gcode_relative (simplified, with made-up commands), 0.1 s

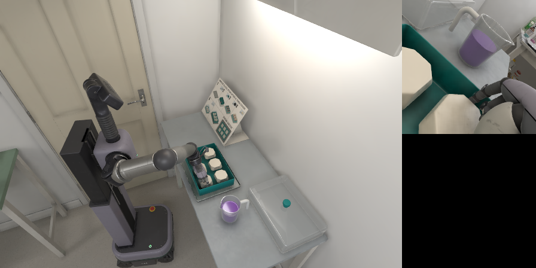R 487 -95 56, 17 4 -98, 23 -97 0, 44, tips 14 0 105, 12 75 105, 6 37 53, -8 36 47. Base. Camera 415 -841 1099, 6 73 -68, 99 -11 -3

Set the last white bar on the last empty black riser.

G91 G1 X0.0 Y0.0 Z7.0 A0.0 B0.0 C0.0 S47.3
M100 (thumb) 0.0 -2.1 -0.1
M100 (index) 0.0 1.6 -0.1
